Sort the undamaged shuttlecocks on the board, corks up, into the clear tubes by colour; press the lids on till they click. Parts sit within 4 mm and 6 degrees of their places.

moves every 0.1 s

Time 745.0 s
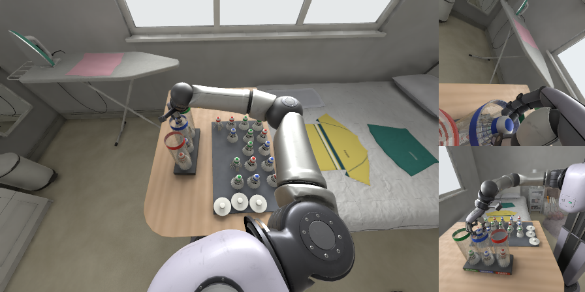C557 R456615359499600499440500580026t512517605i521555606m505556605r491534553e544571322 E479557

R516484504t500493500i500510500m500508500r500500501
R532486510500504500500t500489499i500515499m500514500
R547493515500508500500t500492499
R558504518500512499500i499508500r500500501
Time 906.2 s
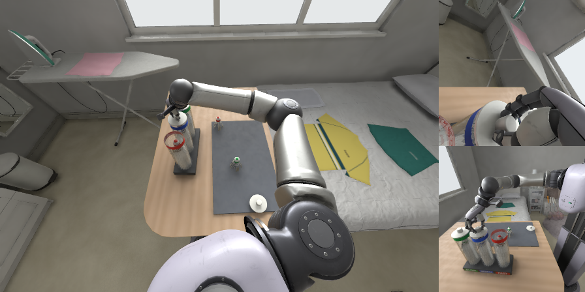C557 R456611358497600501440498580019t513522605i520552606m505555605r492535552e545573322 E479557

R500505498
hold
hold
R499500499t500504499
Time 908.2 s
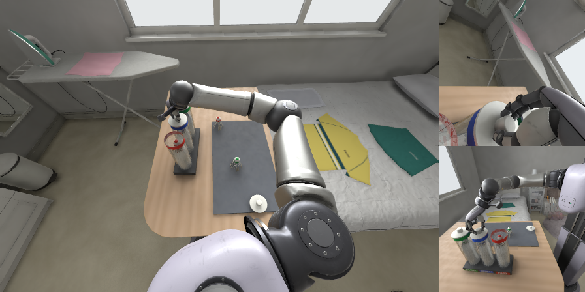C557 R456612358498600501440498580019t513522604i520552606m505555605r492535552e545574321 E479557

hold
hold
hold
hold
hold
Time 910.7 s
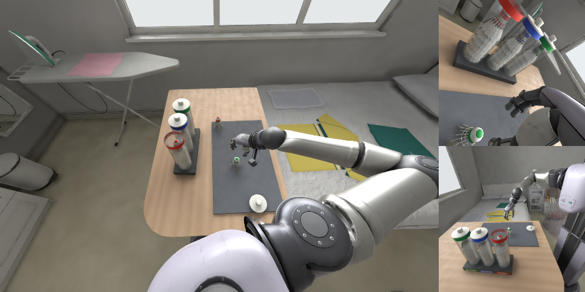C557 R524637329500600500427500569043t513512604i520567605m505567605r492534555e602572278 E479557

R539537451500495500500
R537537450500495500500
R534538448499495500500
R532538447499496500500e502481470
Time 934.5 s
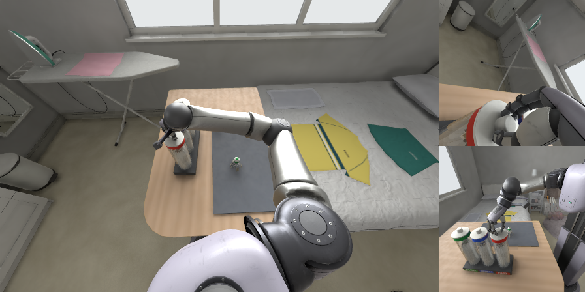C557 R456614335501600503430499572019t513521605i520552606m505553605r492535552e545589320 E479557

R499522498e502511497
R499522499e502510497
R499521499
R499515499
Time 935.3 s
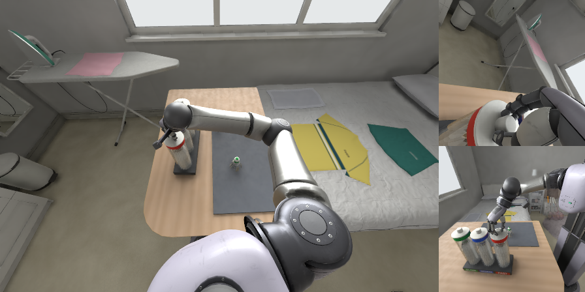C557 R456613334501600502430500572019t513521605i520552606m505554605r492535552e545589319 E479557

R500489498
R500489498
hold
hold
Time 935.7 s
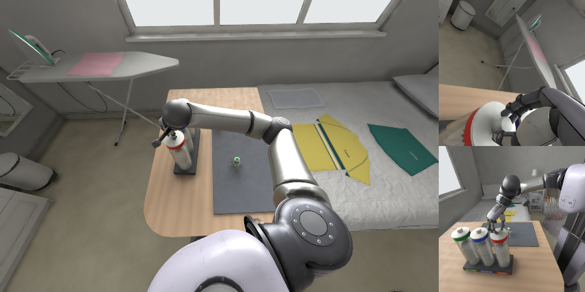C557 R456611334502600502430500571019t513522605i520552606m505554606r492535552e545588320 E479557

Rt499503499
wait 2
R499495499t500501500i500499500m500499500
R500491498t501500500i500501500m500499500
R504483497t500498500i500502500m500502500
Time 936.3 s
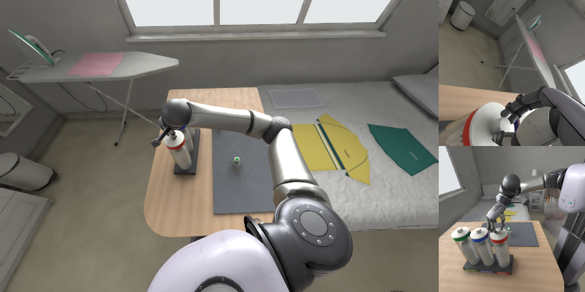C557 R456610334501600502430500572019t513521605i520552606m505554606r492535552e544587320 E479557

R511479494500499500500t500497500i500503500m500503500e506495500
R526482488499497500500t500493500i500510500m500508500r500500501
R541490481499494500500t500486500i500517500m500515500r500499502
R552506477499492500500t500482500i500521500m500519500
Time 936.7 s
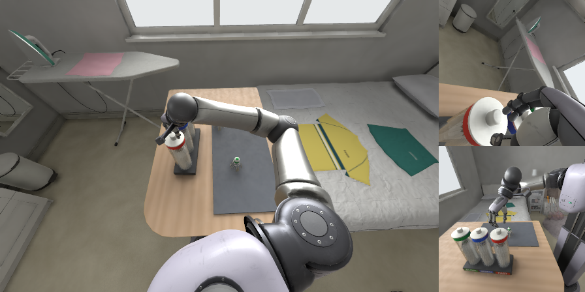C557 R462605332501600502428500570034t513515605i520561606m505561606r492535553e550586319 E479557

R556522475499490500500t499487499i499515499m500515499r500499502
R553536476499489500500e567510469
R548547477499489500500r500500501e564510464
R541554480499489500500t500499500i500501500m500501500e557508462
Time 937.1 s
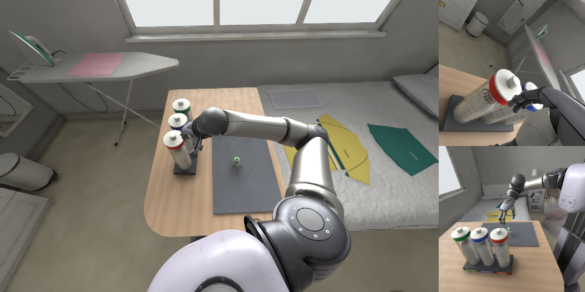C557 R479614325500600501421500561061t512503604i520576605m505576605r492534555e570588311 E479557

R536558483499489500500e549503463
R529559486499490500500e538503467
R523557489499491500500e528503473
R516549492500493500500
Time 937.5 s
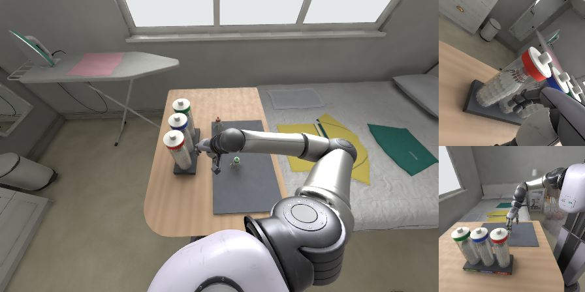C557 R489632320500600500415500552062t513502604i520577605m505576605r492534555e583590301 E479557

R510538495
R505524497
hold
hold
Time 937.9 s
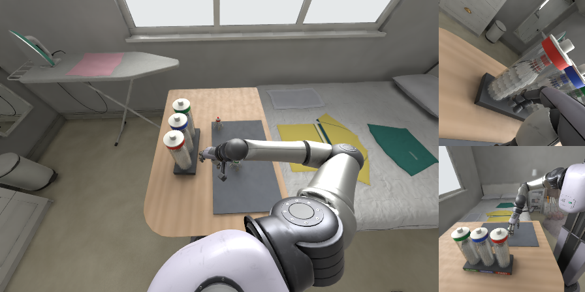C557 R492642319500600500413500549062t513502604i520577605m505576605r492534555e586591298 E479557

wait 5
R498499500
hold
hold
R499500500
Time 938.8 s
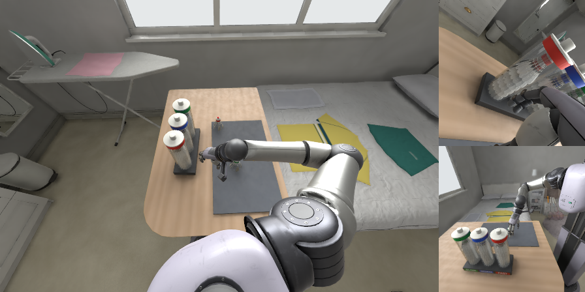C557 R492642319500600500413500549062t513502604i520577605m505576605r492534555e586591298 E479557

hold
hold
R498499508t500492500i500508500m500508500
R497499518500501500500t500487499i500512499m500513500
R496498532500503500500t500489499i500511499
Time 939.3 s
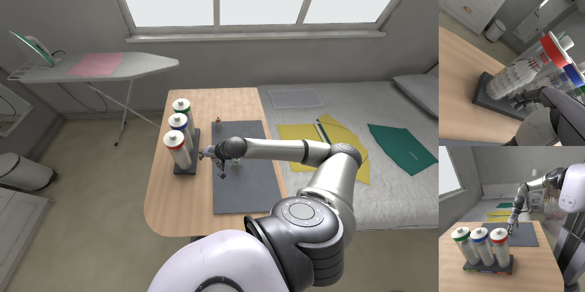C557 R491642322500600500413500549080t512493604i520586605m505585605r492534555e585591299 E479557

R495498544500504500500e487504511
R494497554500505500500e484506513
R493497558500505500500e481507515
R494497557500505500500e480505515
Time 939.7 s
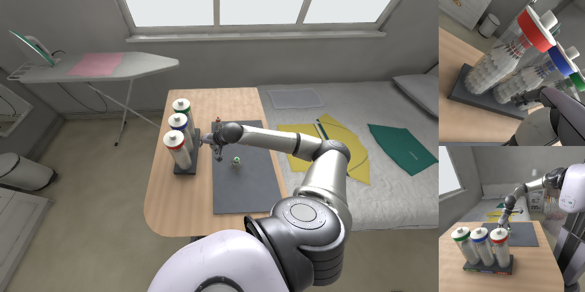C557 R489641339500600500416500554081t512490603i520589604m505589605r492534555e581592302 E479557

R494497551500504500500e481504514
R495497541500504500500
R496498530
R498498518
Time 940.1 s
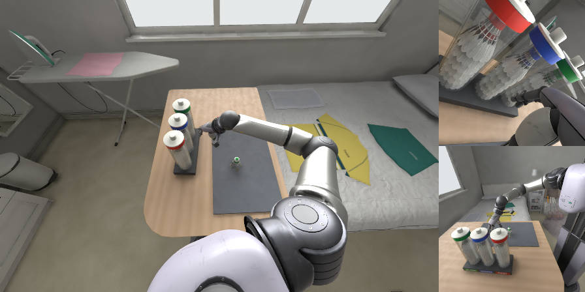C557 R488641351500600499418501557081t512490603i520589604m505589605r492534555e575594306 E479557

R499499509501501500500
hold
hold
hold
hold
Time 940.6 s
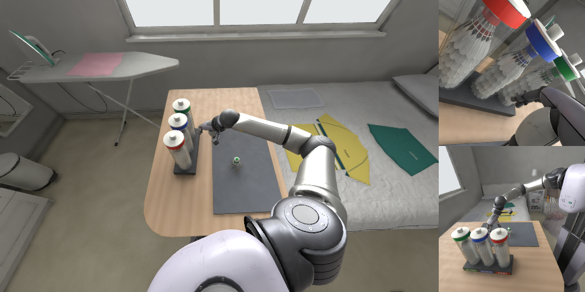C557 R488641353500600500418500557081t512490603i520589604m505589605r492534555e574594307 E479557

R492499499
R485499499
R479499499
R476500499
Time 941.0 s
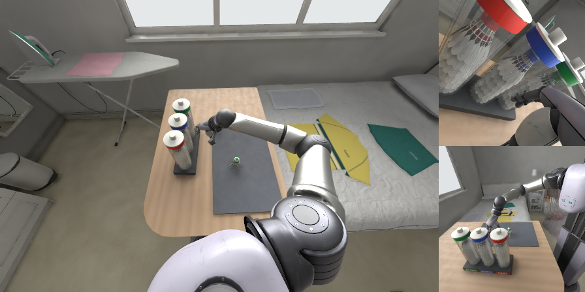C557 R484641353500600500418500557081t512490603i520589604m505589605r492534555e572594308 E479557

R479500499
R482499499
R486498499
R489498500
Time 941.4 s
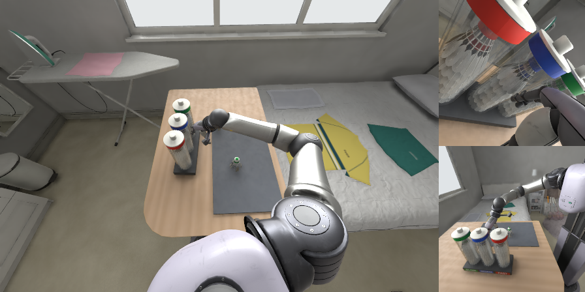C557 R479641353500600500418500557081t512490603i520588605m505589605r492534555e567595311 E479557

R490497500e493504502
R490496499e492504502
R488494499i502504499
R487494498i502507498
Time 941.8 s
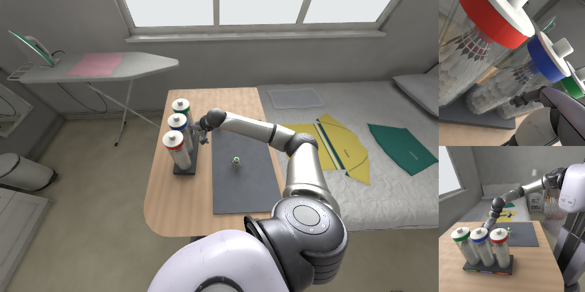C557 R476640353500600500418500558081t512490603i518583606m505589605r492534555e564596311 E479557

R486493498i503509497
R488494498i503509497
R491495499i504509497
Ri504509496
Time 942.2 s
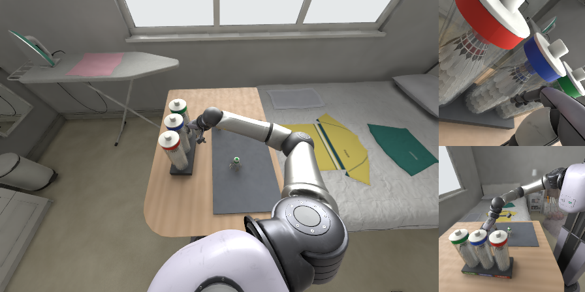C557 R473639353500600500418500558081t512490603i519587605m505589605r492534555e562596312 E479557

Ri504509496
hold
Ri503508497
Ri502508496
hold
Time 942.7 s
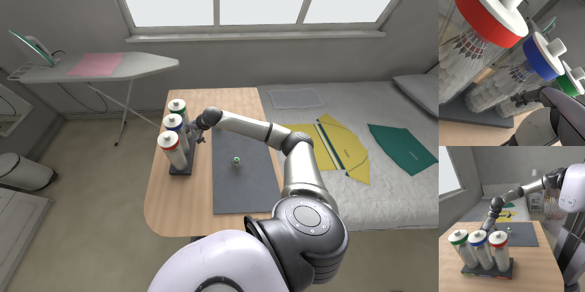C557 R473639353500600500418500558081t512490603i520589604m505589605r492534555e561596313 E479557

R500499498i502508497
R503501498
R506502498
R508503499
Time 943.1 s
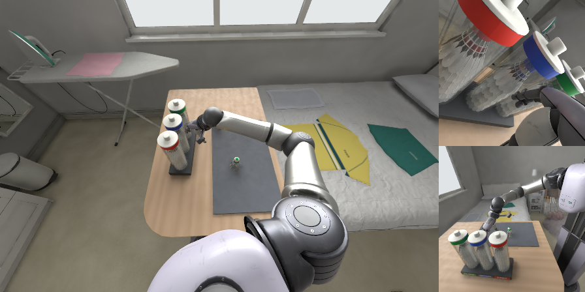C557 R474639353500600500418500558081t512490603i521593603m505589605r492534555e563596312 E479557

R508504499i500503499
R508504499i499497501
R507504499i498494503
R505503499i498494503
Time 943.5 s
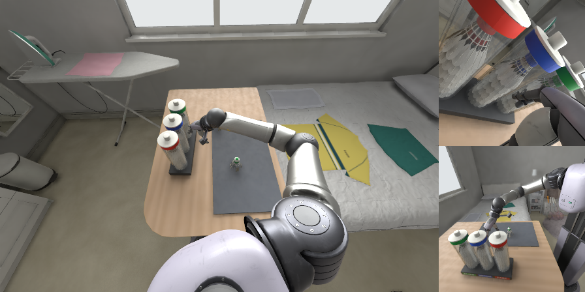C557 R477640353500600500418500557081t512490603i521593603m505589605r492534555e565596311 E479557

R503502499
R503501499
R503500499
R504500499
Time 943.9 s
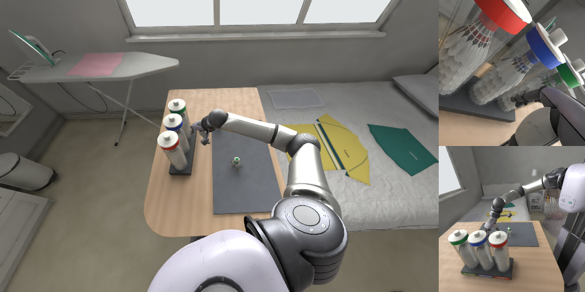C557 R478641353500600500418500557081t512490603i520588605m505589605r492534555e566596311 E479557

R508499499
R513499499
R520499499
R524499499e519497490
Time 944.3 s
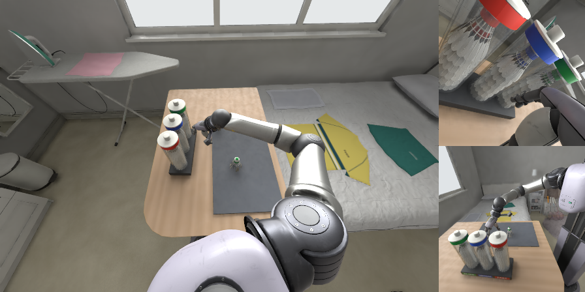C557 R482641353500600500418500557081t512490603i520588605m505589605r492534555e569595310 E479557

R522499499
R516499499
R509500499
hold
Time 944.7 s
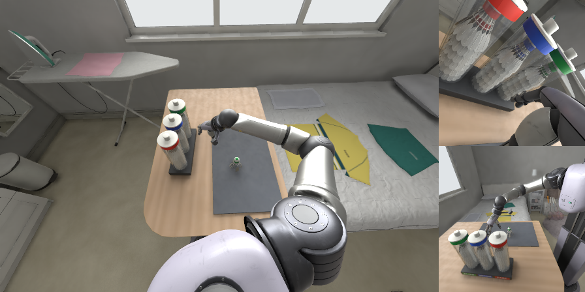C557 R487641353500600500418500557081t512490603i520588605m505589605r492534555e574594307 E479557

hold
hold
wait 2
R499489499
R499476499500499500500
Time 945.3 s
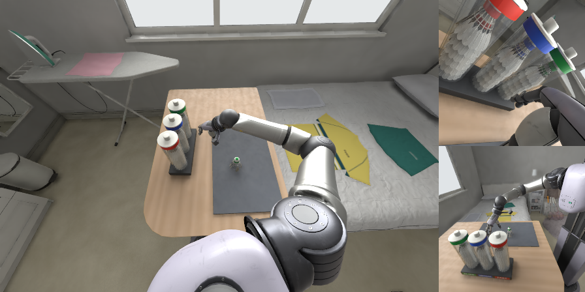C557 R488640353500600500418500557081t512490603i520588605m505589605r492534555e574594307 E479557

R498458499500498500500
R496445499500497500500
R491436499500497500500e493481511
R484433498500496500500e486483514
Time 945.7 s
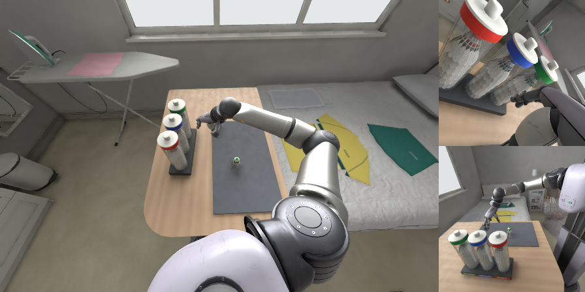C557 R487626353500600500417500555081t512490603i520588605m505589605r492534555e574588309 E479557

R473435497500496500500e474485519
R462442497500495500500e462486523
R450454496500495499500e451488525
R440468496500495500500
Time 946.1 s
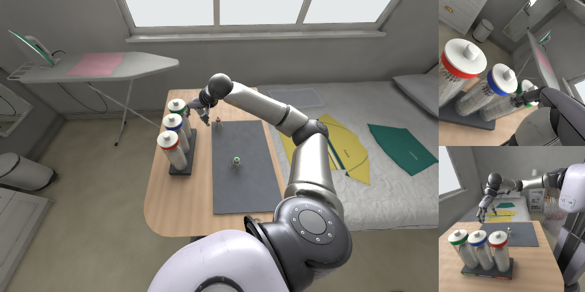C557 R477607353500600500414500551081t512490603i520588605m505589605r492534555e564584315 E479557

R436485496500495500500
R437501496500495500500
R449514496500495500500
R464521497501496500500
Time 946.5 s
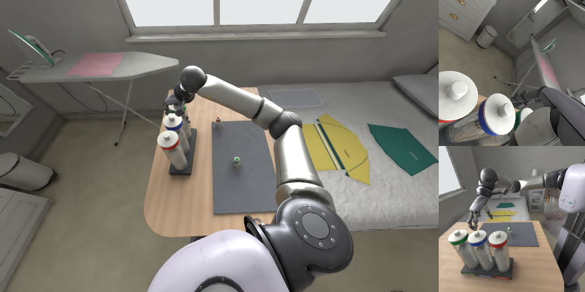C557 R459605352500600499412501547081t512490603i520588605m505589605r492534555e548583320 E479557

R480522498
R491520498e494513498
R497516499e498511498
R499512499
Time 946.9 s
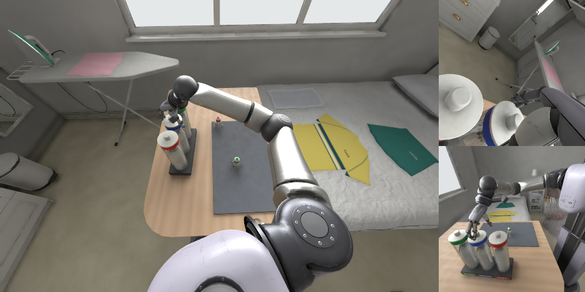C557 R453612351500600500411500545081t512490603i520588605m505589605r492534555e544586320 E479557

R499510499
R499508499
R499506499
R498506499
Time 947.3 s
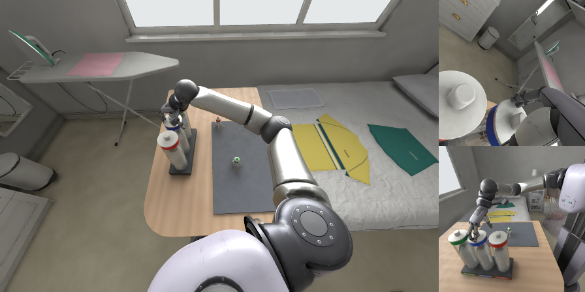C557 R453614352499600501411499545081t512490603i520588605m505589605r492534555e544587320 E479557

R495506499
R492505499
R489505499m501501501
R487504499m501503501
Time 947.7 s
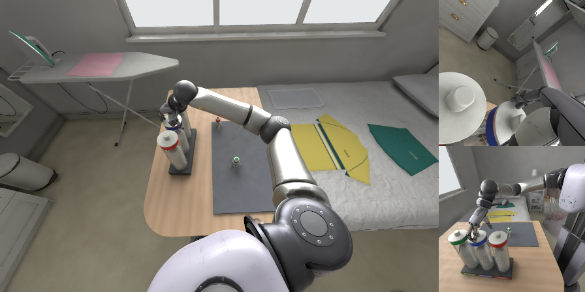C557 R451614352499600501411498545081t512490603i520588605m504586605r492534555e542587321 E479557

R489505499m502505501
R492505499
hold
Rm500500499
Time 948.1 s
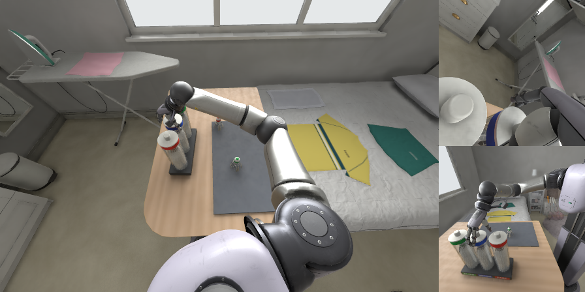C557 R450616351500600500411500545081t512490603i520588605m506591606r492534555e541587320 E479557

Rm500499500
hold
Rm500499500
hold
R499498499t500508501i500491500m500491499
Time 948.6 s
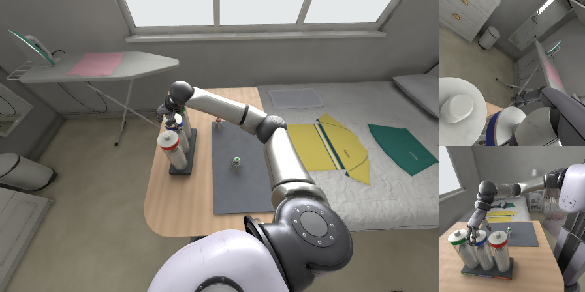C557 R450615351500600500411500545081t512490603i520588605m506590606r492534555e540587320 E479557

R499495499t500511501i500488500m500488499
R499493499t500512501i500488500m500488500
R499490499t500512500i500489500m499502500
R500490500t500512500i500488500
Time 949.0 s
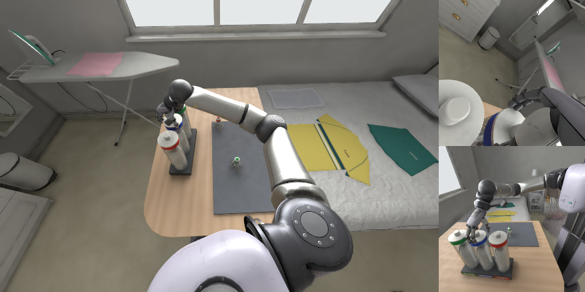C557 R449614352500600500410500545063t513502605i520574605m506581605r492534555e540586320 E479557

R500492502t500511500i500495500
R501495504t500505500i500495500
R501497507t500504500
R502499510t500501500m500497501
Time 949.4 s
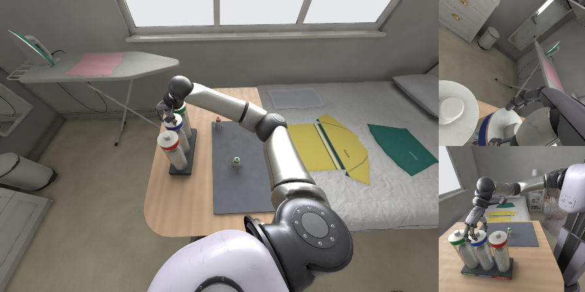C557 R450612353500600500411500545052t513512605i519566605m505587605r492534555e540585321 E479557

R502500512t500501500m500496500
R502500512t500501500m500488500
R502500510m500488500
R501500507m500488500
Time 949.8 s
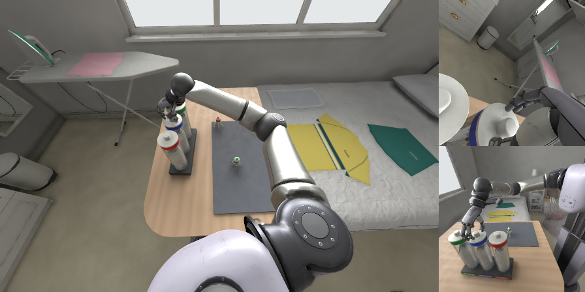C557 R450612357500600500411500545046t513513605i519565605m505577605r492534555e539585321 E479557

R501502504m500488500
R500502502t500502500i500498500m501500500
Rt500501500i501500500m500498500
Ri500499500m500499500
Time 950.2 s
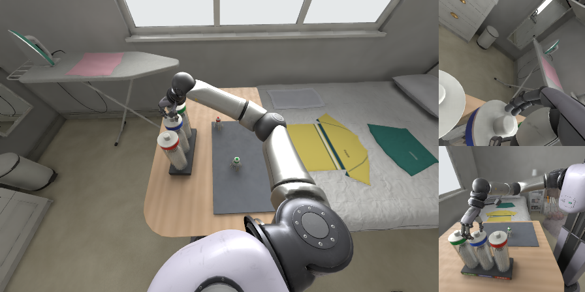C557 R451613358500600500411500545041t513514605i520564605m505571605r492534555e539585321 E479557

Rt500502500i500499500m500496500r500500499
Rt500500499i500501500m500498500r500500501
Rt500499500i500501500m500497500
Rr500500501
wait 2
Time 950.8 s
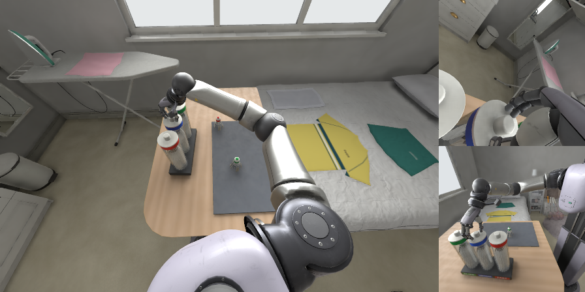C557 R451613358500600500411500545039t513513605i520565605m505565605r492534556e539585321 E479557

R500499498
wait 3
R500499499500505500500t500505500i500495500m500495500
R499499499500510500500
R499499499500510500500t500505500i500495500m500495500e499504499
